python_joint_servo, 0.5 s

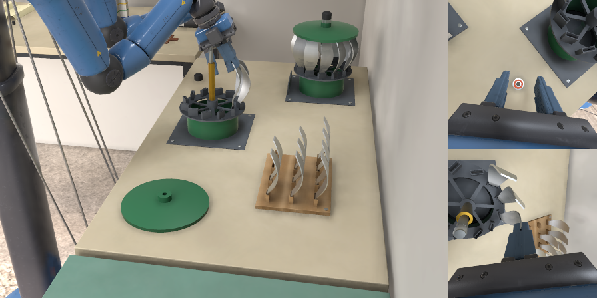R joints -45 16 107 -23 -103 133, 486 67 223, 47 -6 -88, 87 -12 48, 1. L joints 32 5 98 31 -103 95, 461 325 102, 25 -44 -86, -87 -50 1, 46. Torso joints 803. Base. Camera 424 -1307 750, 2 87 -50, 100 -3 -1
right.servo_j([-0.779, 0.277, 1.866, -0.397, -1.804, 2.325])
right.gripper.move(0.001)
left.servo_j([0.566, 0.088, 1.715, 0.541, -1.799, 1.652])
left.gripper.move(0.046)
torso.move(0.803)
base.move(0.000, 0.000, 0.000)

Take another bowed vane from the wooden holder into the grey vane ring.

right.servo_j([-0.774, 0.265, 1.850, -0.385, -1.775, 2.338])
right.gripper.move(0.000)
